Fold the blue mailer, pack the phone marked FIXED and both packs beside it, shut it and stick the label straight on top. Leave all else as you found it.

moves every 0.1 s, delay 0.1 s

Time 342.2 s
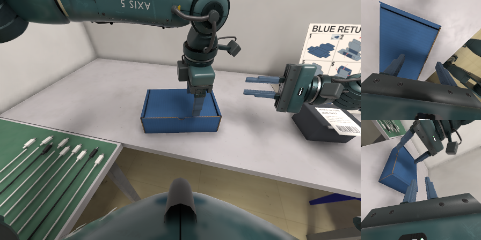C545 R542545332408515537497405530022e631543247 L507557330498599514514514402080e436497302 E500545

B491501477
B485501461
B480502448
B477502438
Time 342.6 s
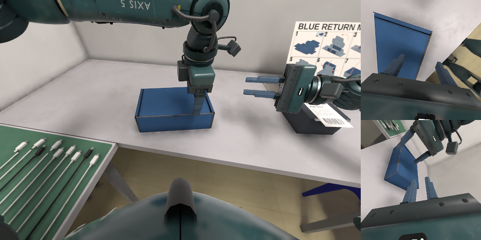C545 R542545332408515537497405530022e631543247 L507557330498599514514514402080e436497302 E500545

B475503432
B475503431
B476502435
B479502444
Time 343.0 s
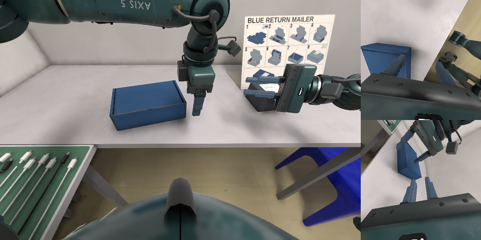C545 R542545332408515537497405530022e631543247 L507557330498599514514514402080e436497302 E500545

L500500501 B483502454
B488501468
B495500485
hold
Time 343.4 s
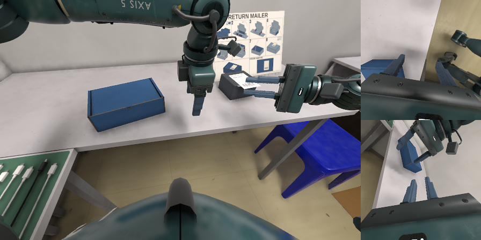C545 R542545332408515538497405530022e631543247 L507557330498599514514514402080e436497302 E500545

hold
hold
hold
hold
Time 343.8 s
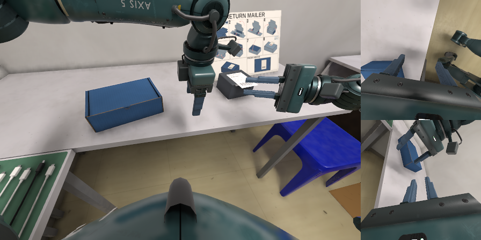C545 R542545332408515537497405530022e631543247 L507557330498599514514514402080e436497302 E500545

R514505512501503499503 L482498508499509500492
R528509525502506498506 L464495515498517501483
R532511530502507497500 L456495518497520501500
R532511529503507497500 L457495518498521501488
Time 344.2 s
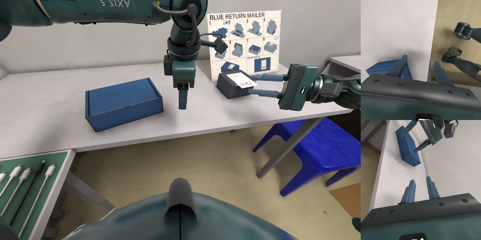C545 R550548339411516543497404528028e631544247 L497556334500599513497513401063e429499302 E500545

R532511528503507497500 L458495518498521501500
R532511529502507497503 L457495517497520502491
R532511529502507497500 L457495518498520502500
R532511528503507497500 L458495518498521501497e476506492
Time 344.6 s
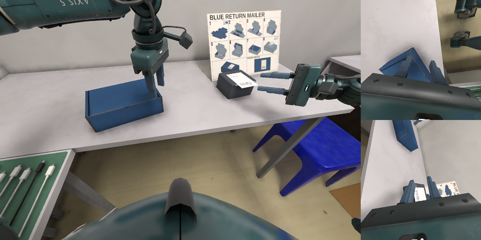C545 R566553353418518554495403525031e629548251 L475553343501600509463509407046e411504299 E500545

R529510525502506498500 L458495517498521501500e480505492
R524508522502506498500 L458495518498520502497e483506493
R517506516 L457495518498520502500e485507495
R511503510501503499500 L457495518497521501497e487506495
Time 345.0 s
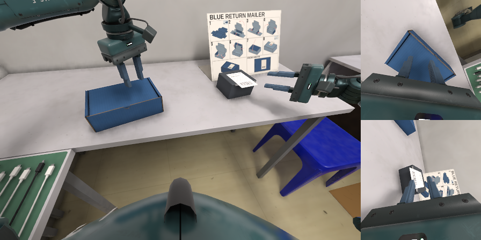C545 R576557363422519560494403522031e628551255 L456551351501600505436505423040e402507296 E500545

R505502504 L457495518497521501500
L459495517498520502497
L463495515499519501500
L468496513499516501500
